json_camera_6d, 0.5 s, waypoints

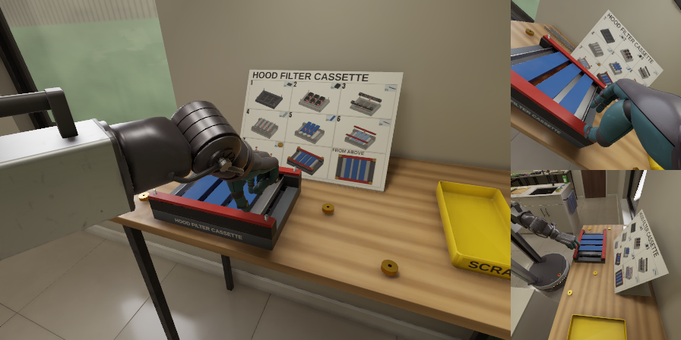R -9 51 535, 12 79 60, 36 -60 71, 33, tips 15 23 122, 24 71 123, 7 71 123, -8 32 78, -18 32 70. Base. Camera 425, -6 -86 -50
{"arm": {"position": [-0.009, 0.051, 0.535], "rotation": [-0.923, -0.133, 0.360, 0.364, -0.601, 0.712], "gripper": 0.033, "thumb": [0.015, 0.023, 0.122], "index": [0.024, 0.071, 0.123], "middle": [0.007, 0.071, 0.123], "ring": [-0.008, 0.032, 0.078], "little": [-0.018, 0.032, 0.070]}, "base": [0.000, 0.000, 0.000]}

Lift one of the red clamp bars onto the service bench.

{"arm": {"position": [-0.107, 0.046, 0.577], "rotation": [-0.915, -0.149, 0.376, 0.381, -0.630, 0.677], "gripper": 0.033, "thumb": [0.015, 0.023, 0.122], "index": [0.024, 0.072, 0.123], "middle": [0.007, 0.071, 0.123], "ring": [-0.008, 0.032, 0.078], "little": [-0.018, 0.032, 0.070]}, "base": [0.000, 0.000, 0.000]}
